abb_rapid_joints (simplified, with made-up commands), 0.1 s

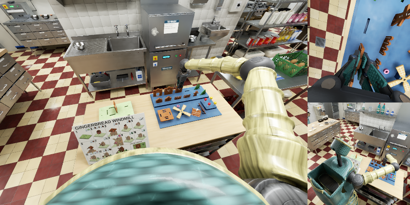R joints 94 35 57 68 106 64 -71, 914 -324 955, 0 0 -100, -99 -15 1, 6. Torso joints 828. Base. Head -5 50. Camera 127 -7 1672, 64 -5 -77, -8 -100 0
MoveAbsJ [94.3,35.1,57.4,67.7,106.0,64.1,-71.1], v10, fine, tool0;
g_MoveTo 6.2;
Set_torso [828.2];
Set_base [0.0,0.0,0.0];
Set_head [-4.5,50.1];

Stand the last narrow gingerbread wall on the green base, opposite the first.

MoveAbsJ [95.3,35.4,57.4,68.3,106.2,64.9,-70.9], v80, fine, tool0;
g_MoveTo 0.3;
